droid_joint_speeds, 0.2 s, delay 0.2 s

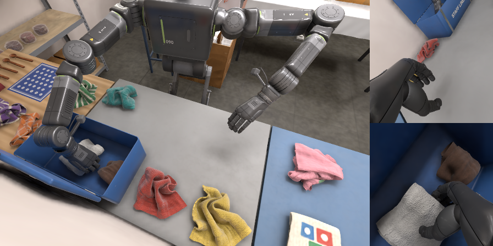R joints 90 17 -112 31 114 -73 -70, 623 -265 816, -9 -50 -86, 15 85 -51, 57, tips 15 11 125, 21 83 125, 4 83 125, -13 84 121, -28 86 109. L joints 47 100 -57 126 111 -32 -31, 365 320 923, 12 -13 -98, -70 69 -18, 40, tips 15 -20 124, 21 -74 125, 4 -74 125, -13 -75 122, -28 -77 109. Torso joints 260. Base. Camera 788 211 1514, -53 -14 -84, -24 97 0

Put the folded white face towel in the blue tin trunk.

[-0.02, 0.00, 0.02, -0.04, 0.01, -0.01, -0.03, 0.81, 0.006, 0.102, -0.025, 0.000, -0.056, -0.010, 0.000, -0.036, -0.008, 0.000, -0.013, 0.000, 0.000, -0.011, 0.000, 0.00, 0.00, 0.00, 0.00, 0.00, 0.00, 0.00, 0.59, 0.000, 0.000, 0.000, 0.000, 0.000, 0.000, 0.000, 0.000, 0.000, 0.000, 0.000, 0.000, 0.000, 0.000, 0.000, 0.000, 0.000, 0.000, 0.00]
